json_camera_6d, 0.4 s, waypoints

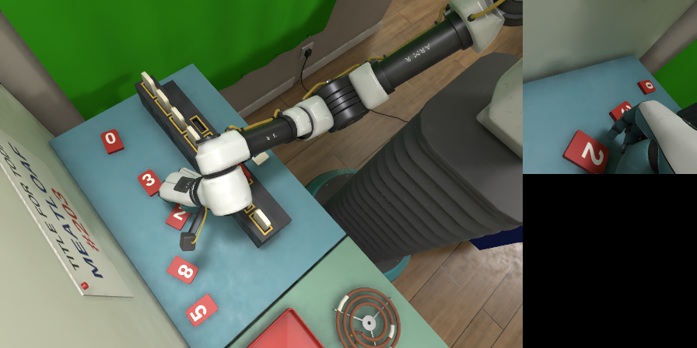R -182 73 714, -12 40 91, -89 -45 8, 30, tips 15 15 125, 15 78 126, 7 43 74, -10 40 66, -21 39 60. Base. Camera 738, 11 -38 -92
{"arm": {"position": [-0.182, 0.073, 0.714], "rotation": [-0.438, 0.798, -0.414, -0.890, -0.449, 0.077], "gripper": 0.030, "thumb": [0.015, 0.015, 0.125], "index": [0.015, 0.078, 0.126], "middle": [0.007, 0.043, 0.074], "ring": [-0.010, 0.040, 0.066], "little": [-0.021, 0.039, 0.060]}, "base": [0.000, 0.000, 0.000]}

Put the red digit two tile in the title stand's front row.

{"arm": {"position": [-0.183, 0.079, 0.730], "rotation": [-0.440, 0.797, -0.415, -0.889, -0.451, 0.075], "gripper": 0.030, "thumb": [0.015, 0.014, 0.125], "index": [0.015, 0.079, 0.126], "middle": [0.007, 0.043, 0.073], "ring": [-0.010, 0.040, 0.066], "little": [-0.021, 0.039, 0.060]}, "base": [0.000, 0.000, 0.000]}
